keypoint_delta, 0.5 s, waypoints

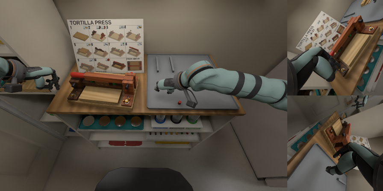R 89 398 332, 9 92 38, -96 -1 27, 21, tips 13 16 105, 13 62 106, 5 37 63. L -334 328 291, 0 100 0, -36 -1 -93, 0, tips 17 -37 68, 15 -40 105, 5 -37 62. Base. Camera 505, 0 79 61, 100 0 0

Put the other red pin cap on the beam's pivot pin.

R577594448520413602542414596t500504499i500494499m500500499 L501500500499499499499499499t500500500i500500500m500500500 B500500500
